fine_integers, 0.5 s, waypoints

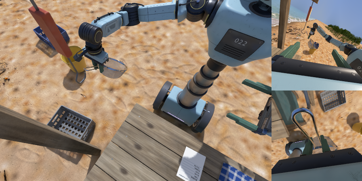R 463 -525 192, 10 -2 -99, 0 -100 2, 26. L 417 41 401, -3 -100 -7, -97 1 22, 110. Camera 730 -136 782, -39 -24 -89, -53 85 1
46265,-52503,19170,31224,-37,1568,2569,41734,4110,40134,13463,-11012,9936,11000

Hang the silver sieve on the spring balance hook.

52072,-52911,12837,30487,36,7248,25,41757,4107,40125,13462,-11011,9933,11000
